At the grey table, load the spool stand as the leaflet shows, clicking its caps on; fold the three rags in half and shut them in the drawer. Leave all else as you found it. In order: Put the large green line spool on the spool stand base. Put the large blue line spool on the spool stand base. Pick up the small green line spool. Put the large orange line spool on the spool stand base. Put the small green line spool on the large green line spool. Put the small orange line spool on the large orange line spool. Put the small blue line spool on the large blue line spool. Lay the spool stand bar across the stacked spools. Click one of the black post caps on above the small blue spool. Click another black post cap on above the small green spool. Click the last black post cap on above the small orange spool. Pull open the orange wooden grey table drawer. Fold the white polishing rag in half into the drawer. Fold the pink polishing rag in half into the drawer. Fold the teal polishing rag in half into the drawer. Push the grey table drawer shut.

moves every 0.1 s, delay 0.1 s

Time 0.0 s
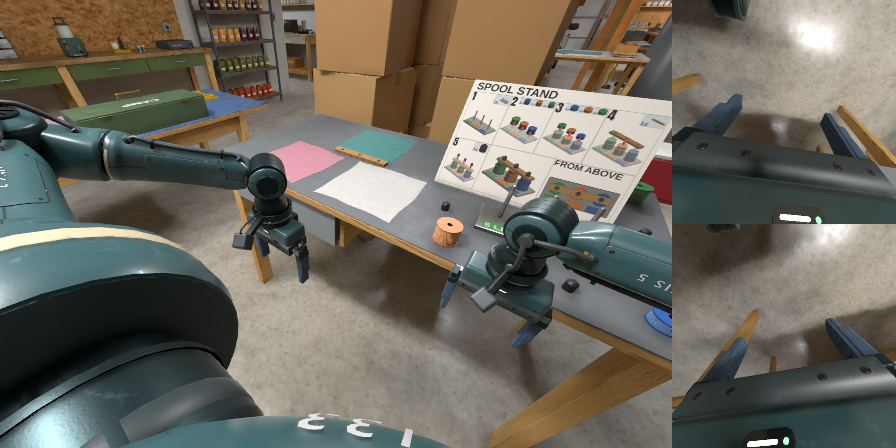C539 R564606310500600499421500561110e608542250 L473606343501600500421500561110e405530320 E538539

hold
E490499
E465497
E430494
E398491
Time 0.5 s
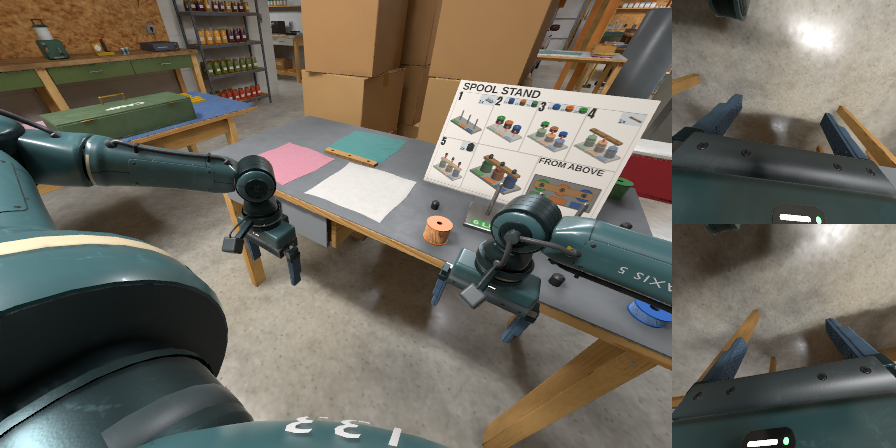C539 R555606316500600499415500552110e605543261 L461606339501600500415500552110e395530309 E532538

E380490
E380490
E399491
E434494
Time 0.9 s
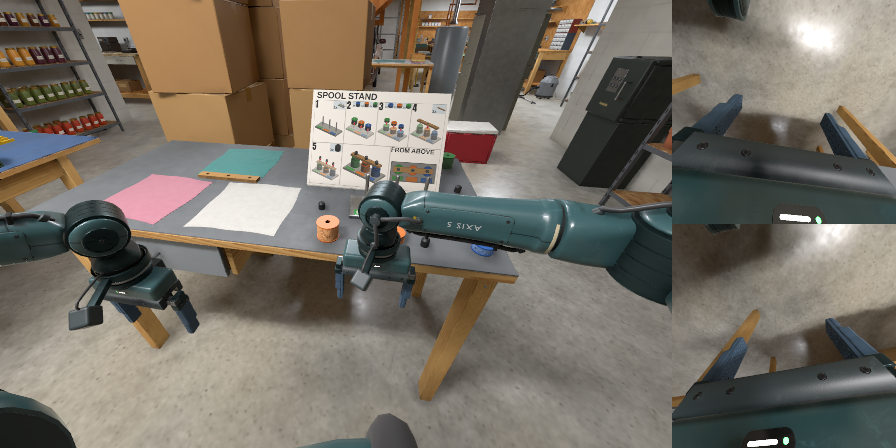C536 R513607330500600499401500511110e581543301 L418607311501600501401500511110e371531256 E507536

hold
hold
hold
hold
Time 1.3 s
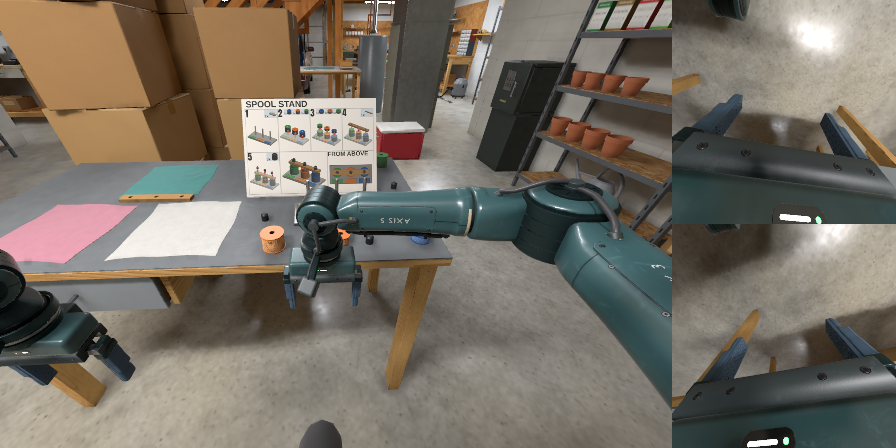C536 R495607330500600499400500495110e568544313 L405608296500600501400500495110e368531234 E497535

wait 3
R500498500 L500498500
R500493500e500493500 L500493500e500493500
R500486500e500486500 L500487500e500486500
R500481500e500481500 L500481500e500481500
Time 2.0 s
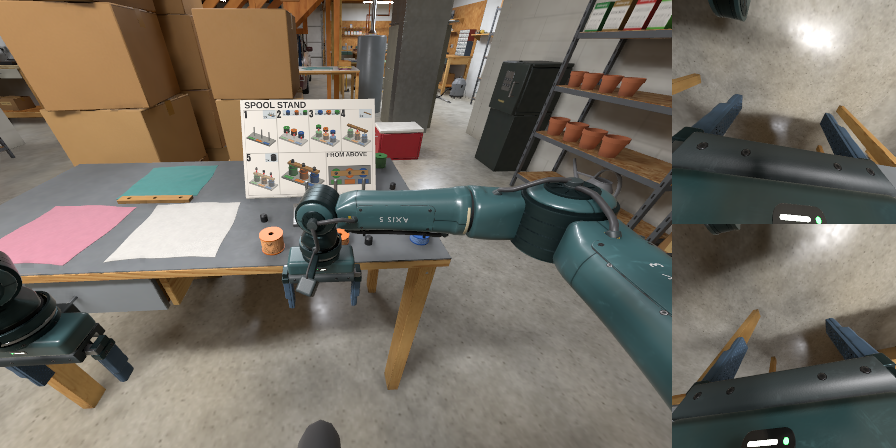C536 R495606330500600499400500494110e568544313 L405607296500600501400500494110e368532233 E497535

R500478500e500479500 L500477500e500481499
R500476500e500478500 L500475500e500481498
R500479500e500480500 L500479499e500482499
R500481500e500481500 L500481500e500481500
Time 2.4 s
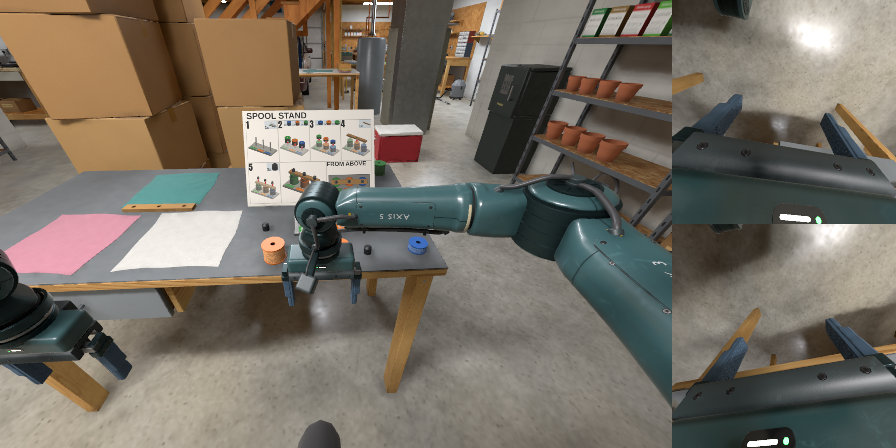C536 R495605330500600499400500494110e568543313 L405605296500600501400500494110e368532233 E497535

R500482500e500482500 L500483500e500481500
R500483500e500483500 L500484500e500483500
R500483499e500484500 L500483500e500484500
R500484500e500484500 L500483500e500484500
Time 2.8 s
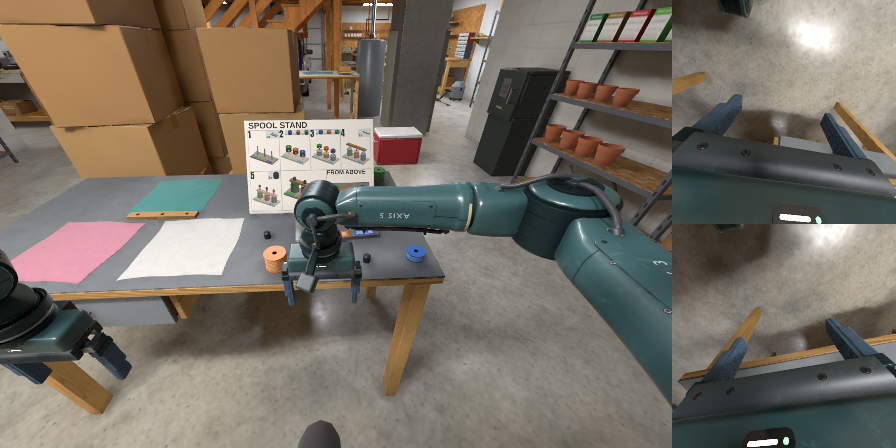C536 R495605330500600499400500494110e568542313 L405605296500600501400500494110e368531233 E497535

R500485500e500484500 L500484500e500483500
R500484500e500483500 L500484500e500483500
R500483500e500484500 L500484500e500484500
R500484500e500484500 L500484500e500485500
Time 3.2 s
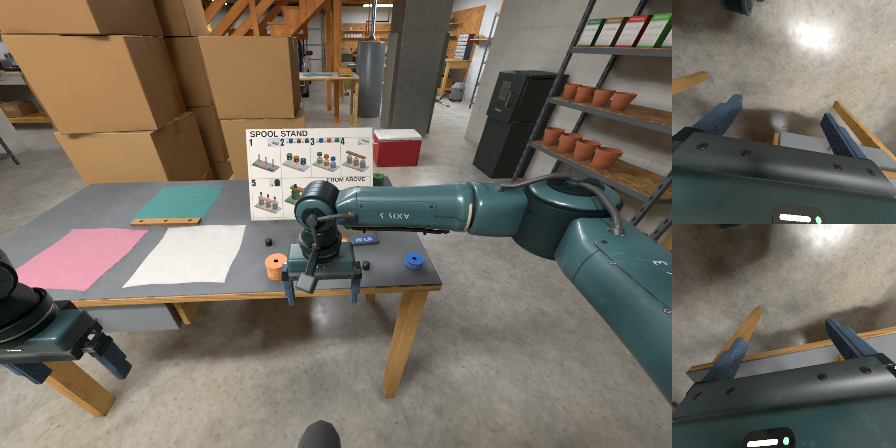C536 R495605330500600499400500494110e568543313 L405605296500600501400501494110e368531233 E497535

R500485500e500485500 L500485500e500485500
R500485500e500485500 L500485500e500485500
R500485500e500485500 L500485500e500485500
R500486500e500485500 L500485500e500485500
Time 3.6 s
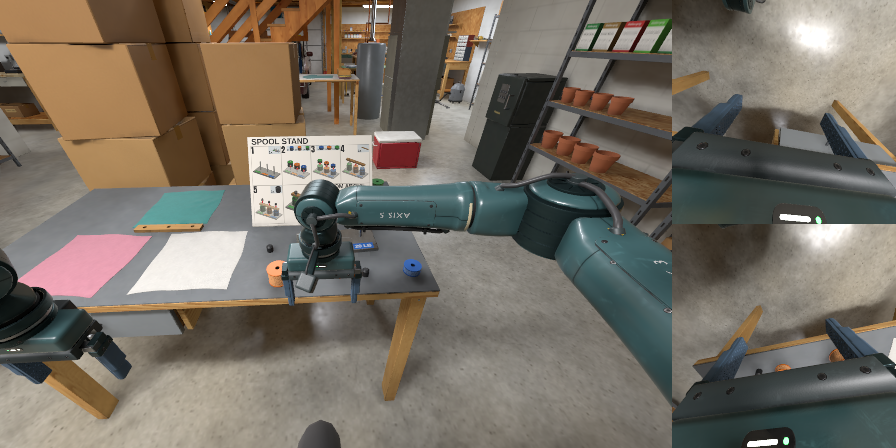C536 R495604330500600499400500494110e568543313 L405605296500600501400500494110e368531233 E497535

R500485500e500485500 L500485500e500485500
R500485500e500485500 L500485500e500485500
R500485500e500485500 L500485500e500485500
R500485500e500485500 L500485500e500485500
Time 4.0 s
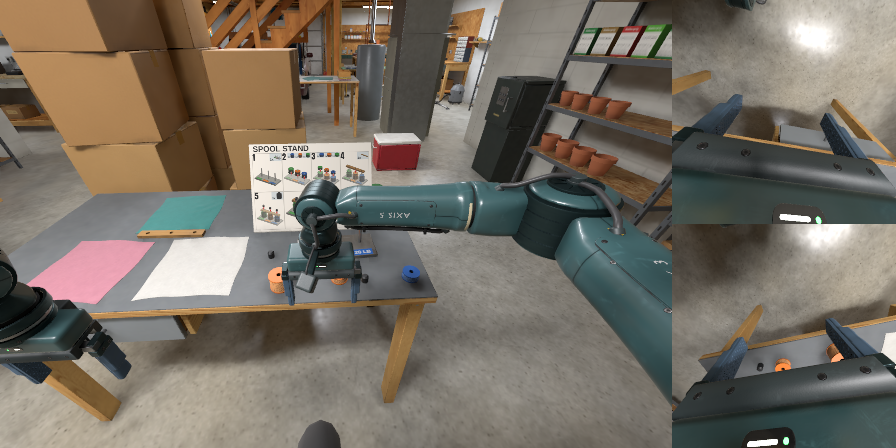C536 R495604330500600499400500494110e568543313 L405605296500600501400500494110e368531233 E497535

R500485500e500485500 L500485500e500485500
R500485500e500485500 L500485500e500485500
R500486500e500486500 L500486500e500484501
R500484500e500484500 L500484500e500482501
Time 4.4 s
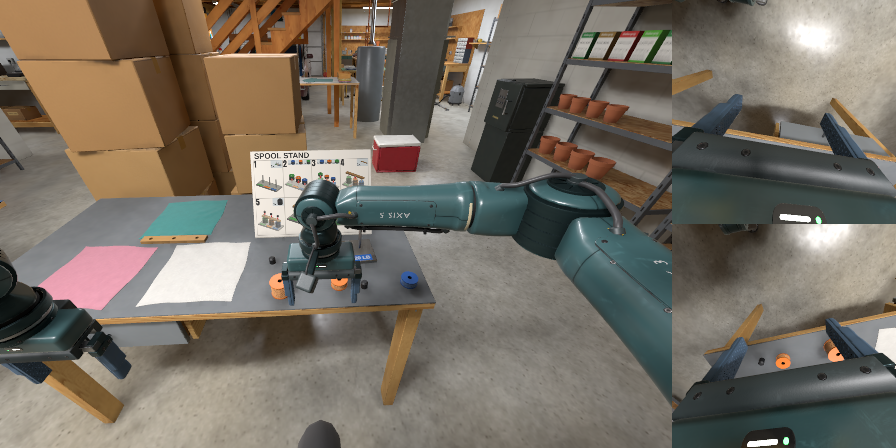C536 R495605330500600499400500494110e568542313 L405605296500600501400500494110e368530233 E497535

R500485500e500483500 L500485500e500481501
R500489500e500485500 L500489500e500483501
R500495500e500492500 L500495500e500490501
L500498500e500497501
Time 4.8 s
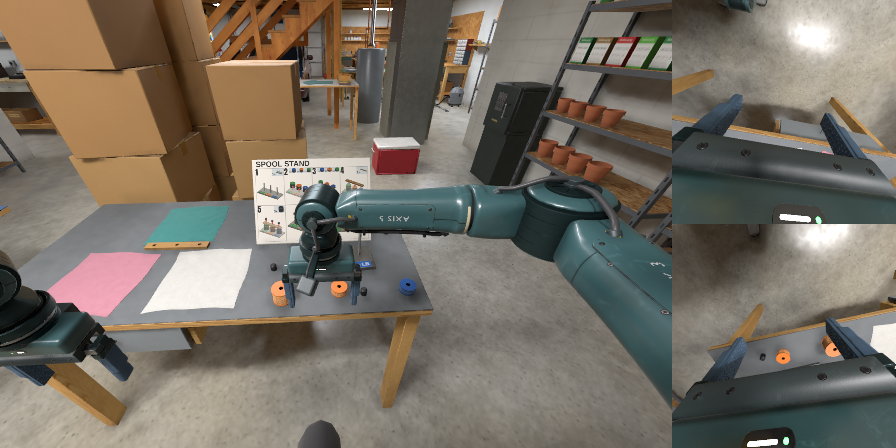C536 R495606330500600499400500494110e568544313 L405607296500600501400500494110e368531233 E497535

hold
hold
hold
R508499500
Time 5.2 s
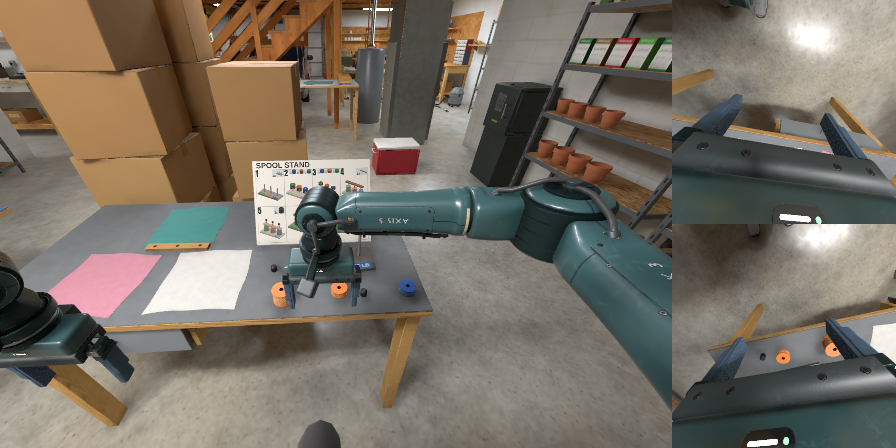C536 R495607330500600499400500494110e568543313 L405608296500600501400500494110e368531233 E497535

R518499500
R526499500
R530500500
R534500500
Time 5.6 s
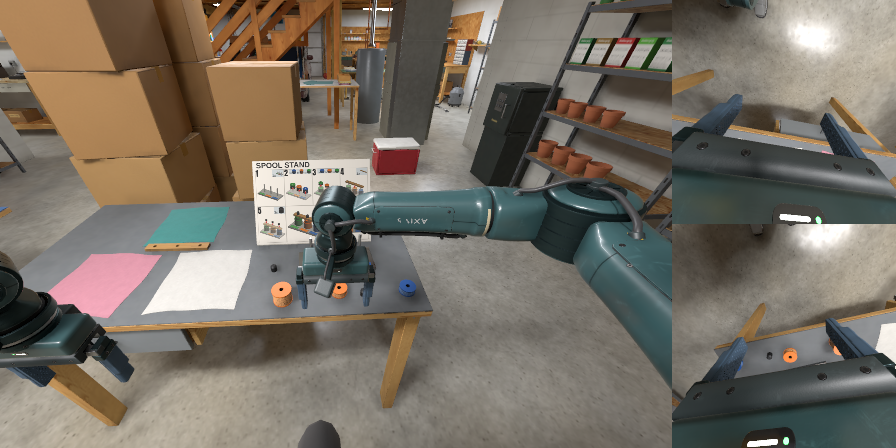C536 R503607330500600499400500494110e574543312 L405607296500600501400500494110e368531233 E497535

R538500500
R542499500
R545500500
R548500500
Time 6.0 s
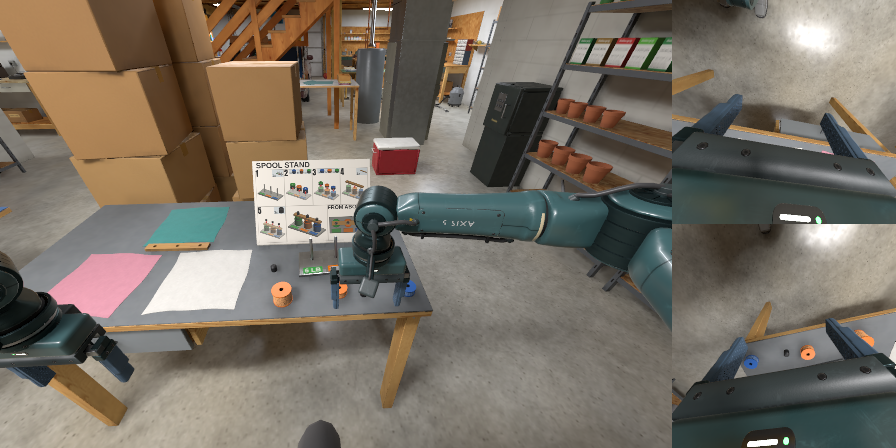C536 R519607330500600499400500494110e588543308 L405608296501600501400501494110e368531233 E497535

R550500500
R552500500
R553500500
R553500500
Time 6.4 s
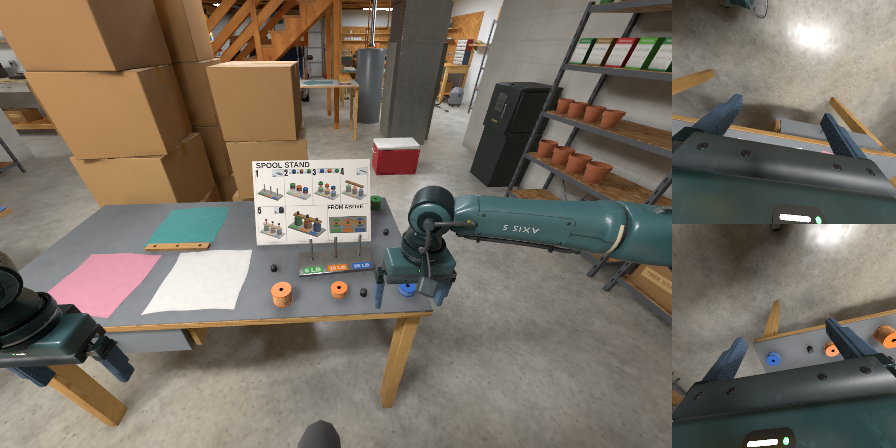C536 R540607330500600499400500494110e605543299 L405607296501600501400501494110e368531233 E497535

R554500500
R553500500
R552500500500500499500
R549500500e522497471
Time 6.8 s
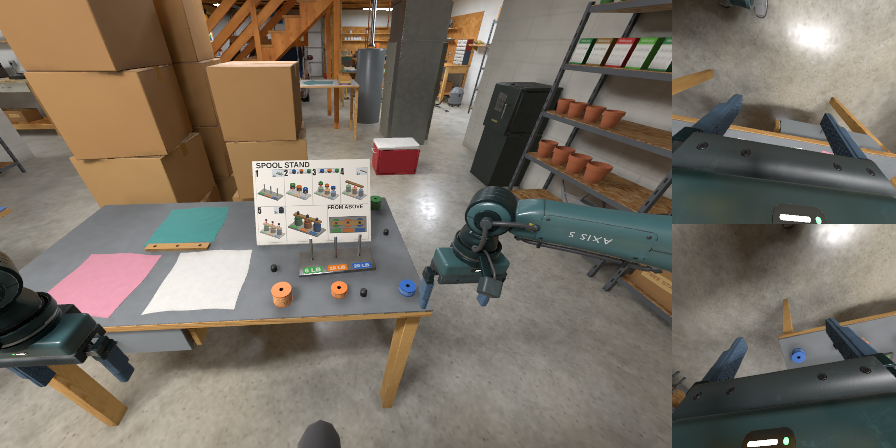C536 R564607331500600499400500494110e621543282 L405607296500600501400501494110e368531233 E497535

R547500501e518497474
R543500500e515498476
R540500500
R536499500
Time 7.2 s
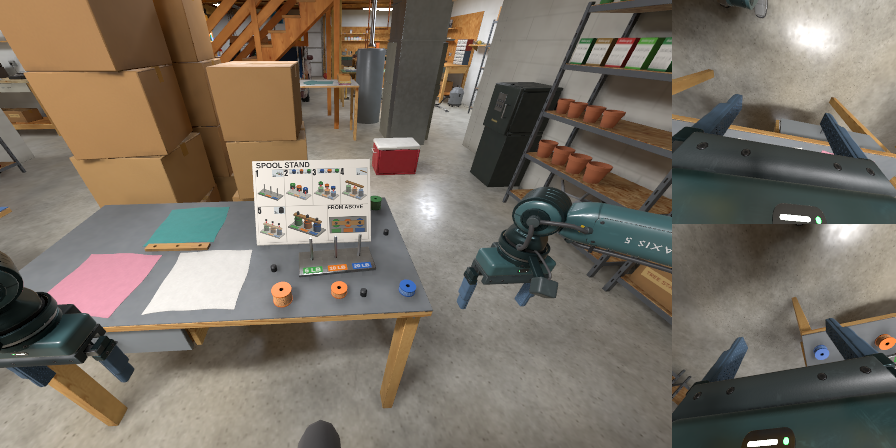C536 R583607331500600499400500494110e628542272 L405608296500600501400501494110e368531233 E497535

R532500500
R527500500
R521500500
R512500500
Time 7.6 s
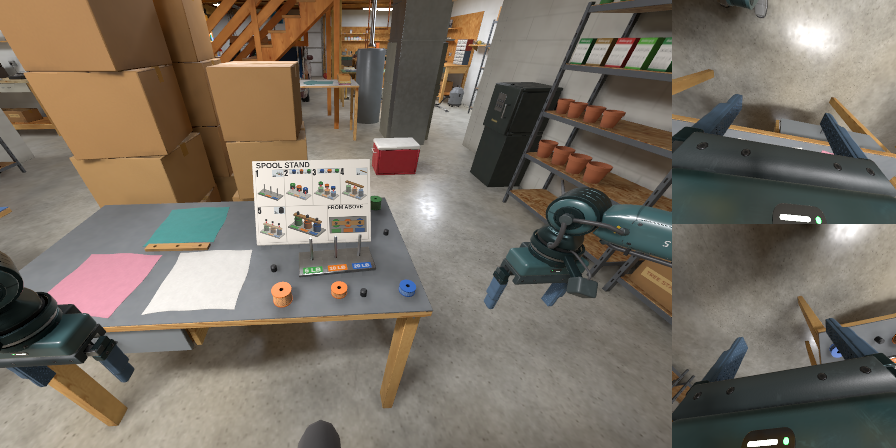C536 R593607331500600499400500494110e630542267 L405608296500600501400501494110e368531233 E497535

hold
R501500500
hold
hold
B500498500
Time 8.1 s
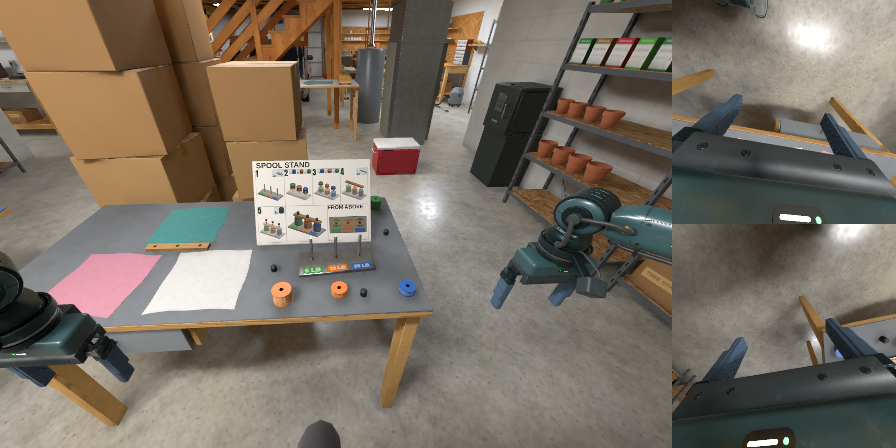C536 R595607331500600499400500494110e631543266 L405608296500600501400500494110e368531233 E497535

B500493500
B500488500
B500483500
B500479500
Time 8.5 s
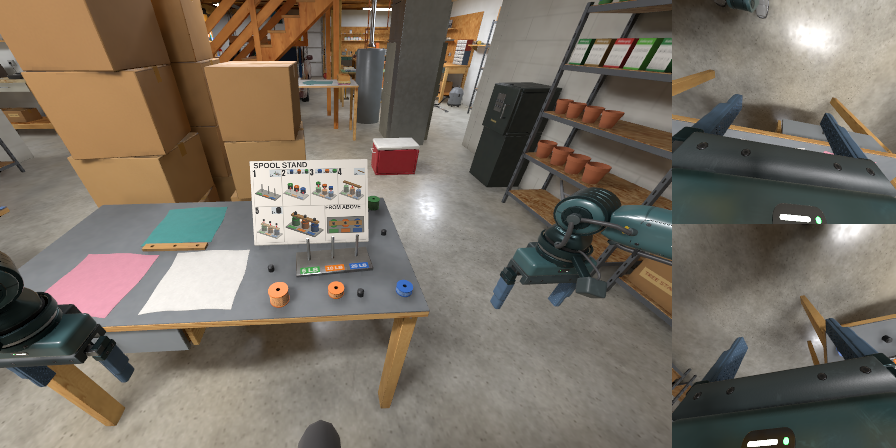C536 R595607331500600499400500494110e631543266 L405608296500600501400501494110e368531233 E497535

L500500500 B500474500
B500471500
B500468500
B500465500
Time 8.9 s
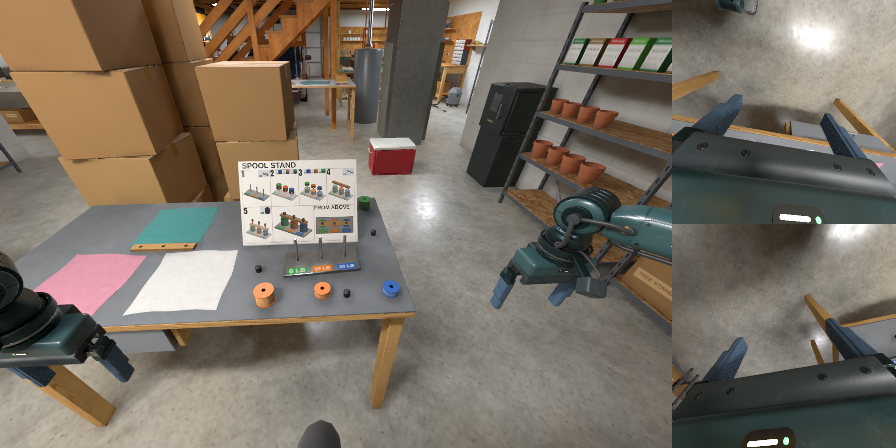C536 R595607331500600499400500494110e631543266 L405608296500600501400500494110e368531233 E497535

B500463500
B500462500
R500500500 B500461500
B500461501
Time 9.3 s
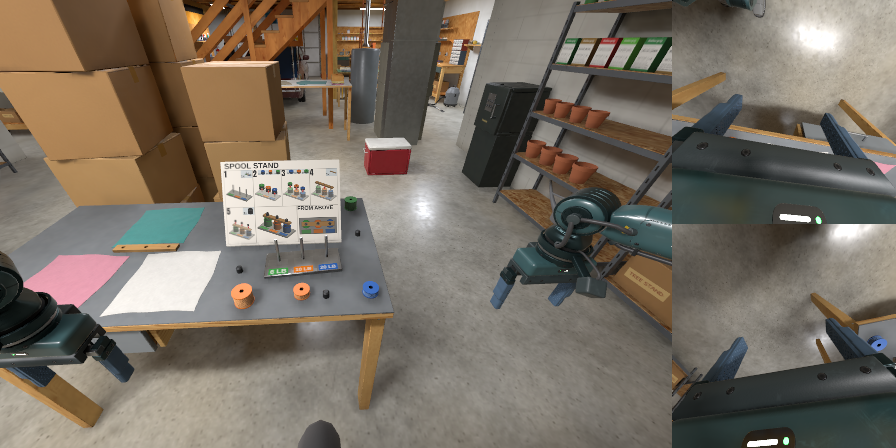C536 R595607331500600499400500494110e631543266 L405608296500600501400500494110e368531233 E497535

B500462501
B500463500
B500464500
B500467500
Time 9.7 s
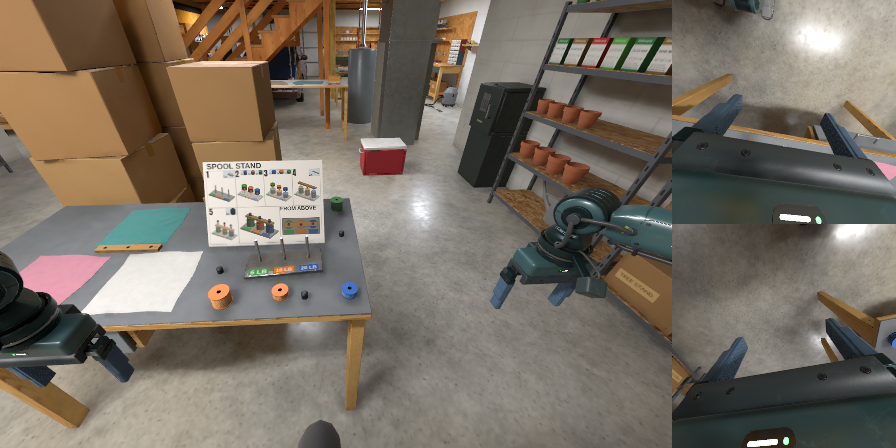C536 R595607331500600499400500494110e631543266 L405608296500600501400500494110e368531233 E497535

B500470500
B500474500
B500478500
B500483500
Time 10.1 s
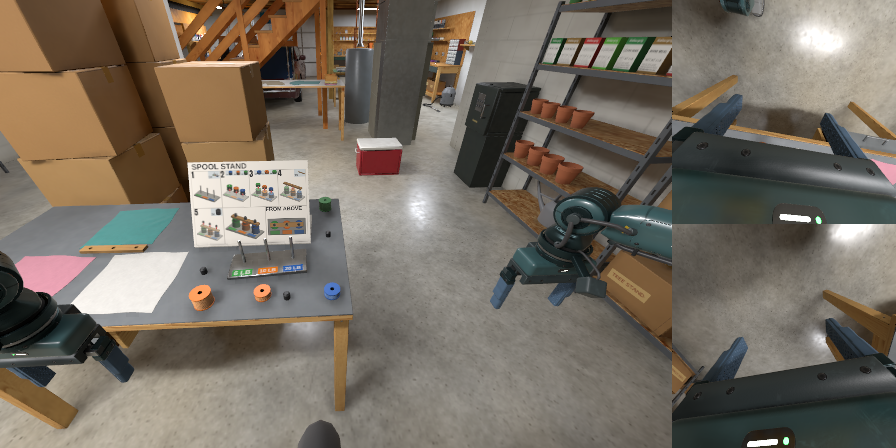C536 R595607331500600499400500494110e630543265 L405607296500600501400500494110e367531233 E497535

B500487500
B500492500
hold
hold
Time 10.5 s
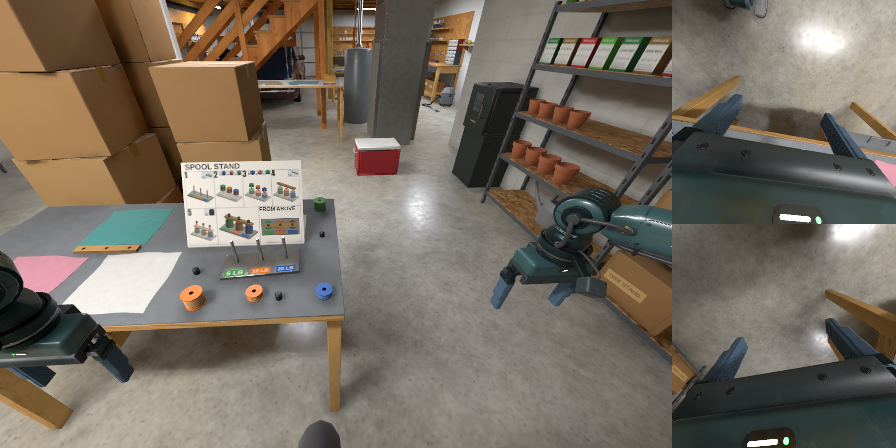C536 R595607331500600499400500494110e630543266 L405607296500600501400500494110e368531233 E497535

B501499501
B501497503
B502495504
B502494504
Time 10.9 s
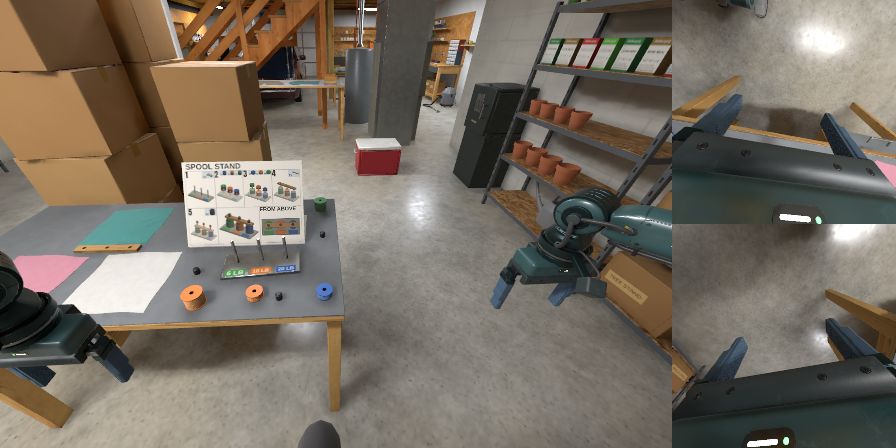C536 R595607331500600499400500494110e631542265 L405608296500600501400500494110e368531233 E497535

B502492505
B502491506
B503490507
B504489508
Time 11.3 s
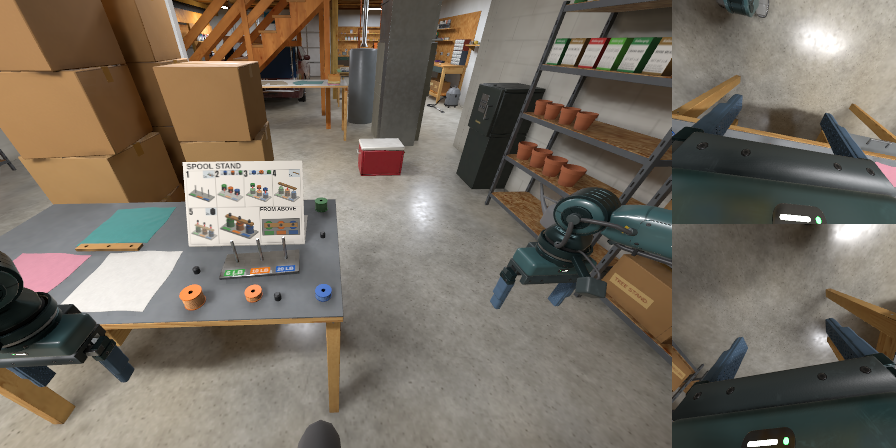C536 R595607331500600499400500494110e631543266 L405607296500600501400500494110e368531233 E497535

B504488509
B505487510
B505486511
B505484512
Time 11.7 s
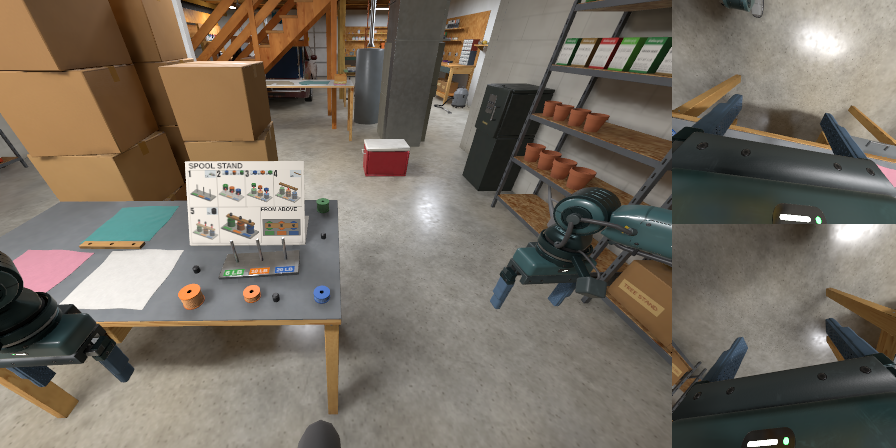C536 R595607331500600499400500494110e630543265 L405608296500600501400500494110e367531234 E497535

B505483513
B506482513
B507481514
B507479515
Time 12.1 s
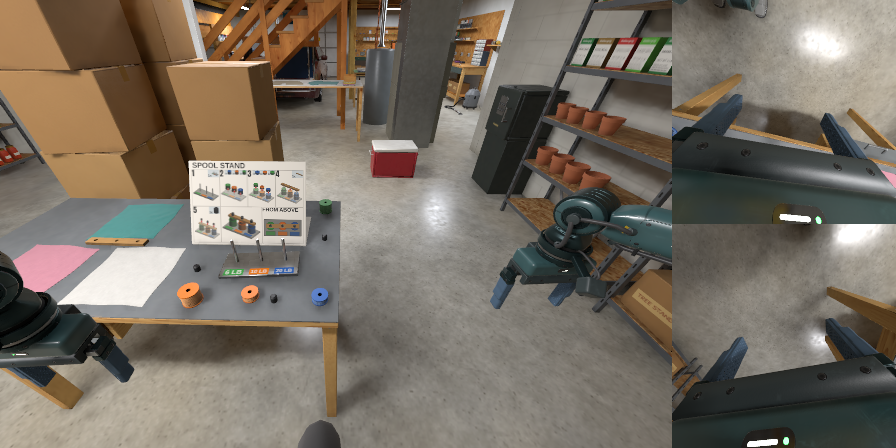C536 R595607331500600499400500494110e630543265 L405608296500600501400500494110e367531234 E497535

B507478516
B508477517
B508477518
B509475519
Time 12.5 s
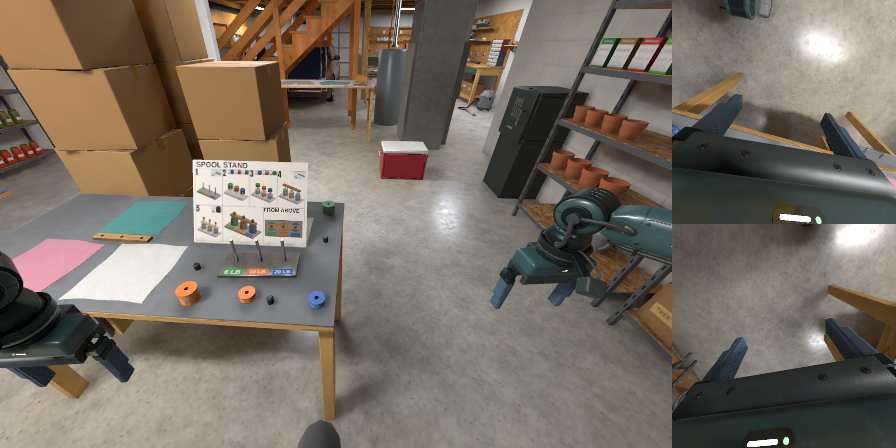C536 R595607331500600499400500494110e630543264 L405608296500600501400500494110e367531234 E497535

B509474519
B509473519
B509473520
B510472521
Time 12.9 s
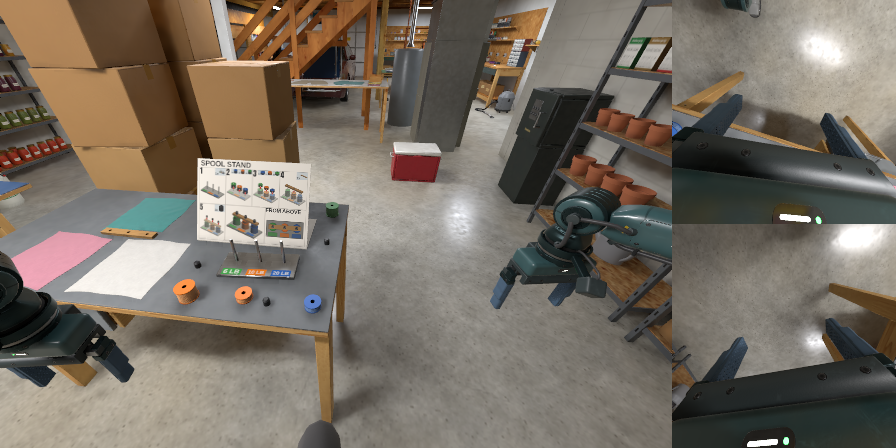C536 R595607331500600499400500494110e631543266 L405608296500600501400500494110e368531233 E497535

B510470523
B511469523
B511468523
B511468524
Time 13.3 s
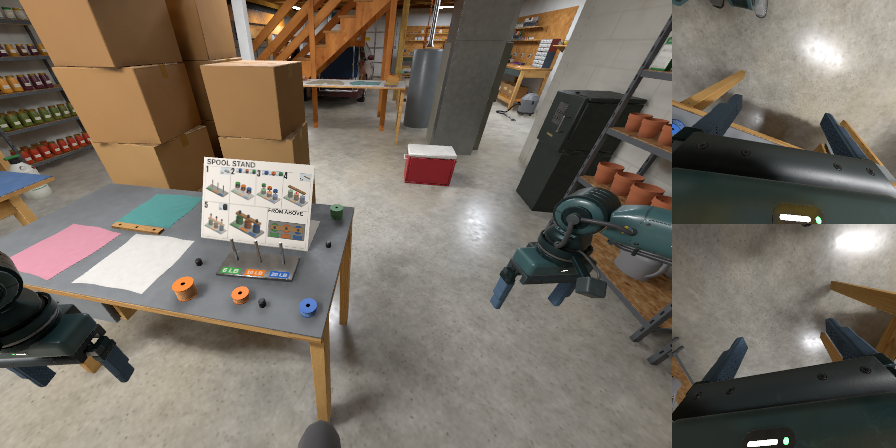C536 R595607331500600499400500494110e629543264 L405607296500600501400500494110e366531234 E497535

B511467525
B512466526
B513465526
B513464527
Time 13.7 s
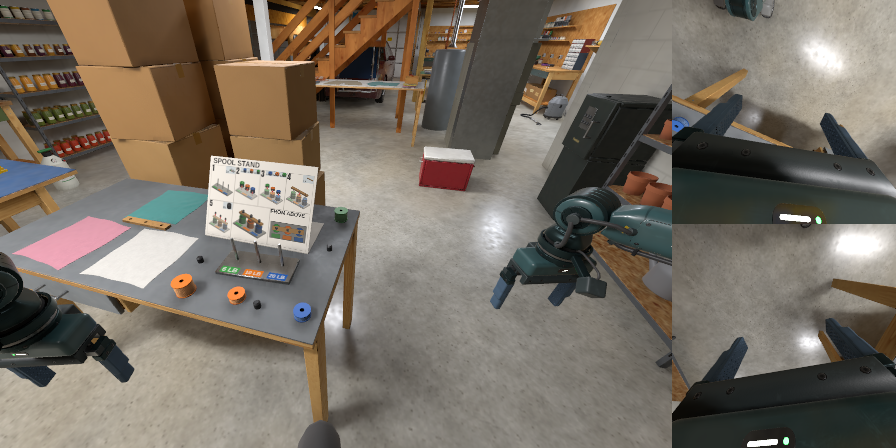C536 R595607331500600499400500494110e629543264 L405608296500600501400500494110e366531234 E497535

B513463527
B513463527
B513463528
B513462528
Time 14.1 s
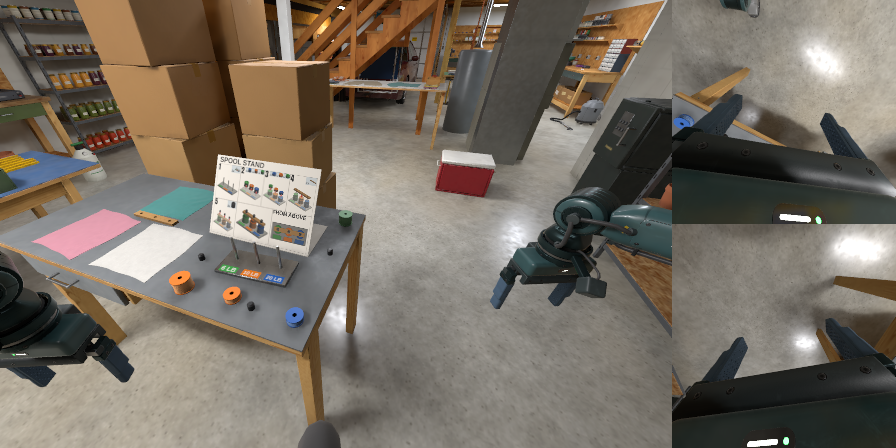C536 R595607331500600499400500494110e629543264 L405608296500600501400500494110e366531234 E497535

B513461529
B514461529
B514460530
B514460530
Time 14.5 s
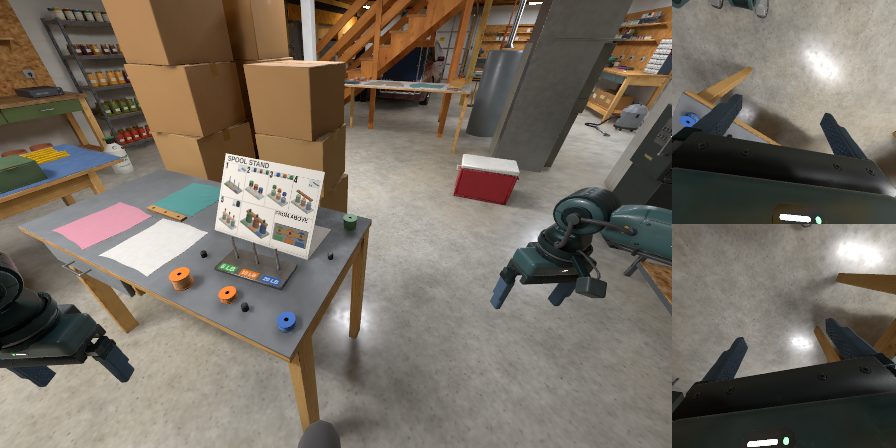C536 R595607331500600499400500494110e629543264 L405607296500600501400500494110e366531234 E497535

B514459530
B515459531
B515458531
B515458531
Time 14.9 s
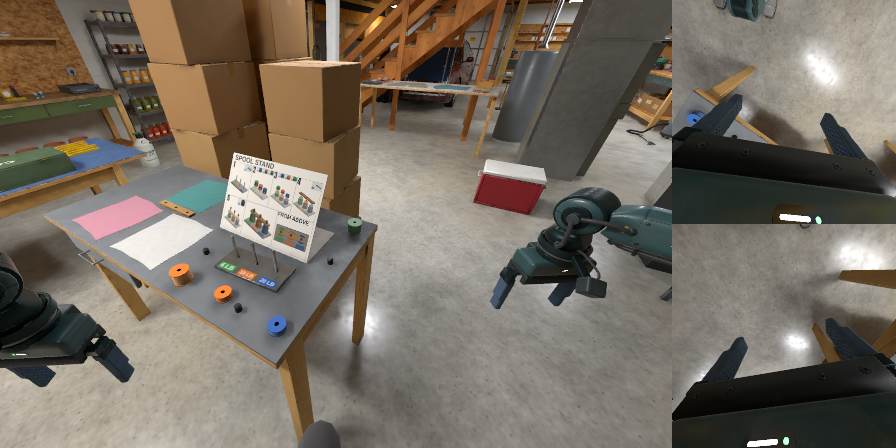C536 R595607331500600499400500494110e631543266 L405608296500600501400500494110e368531233 E497535

B515458531
B515458532
B515458532
B515457532
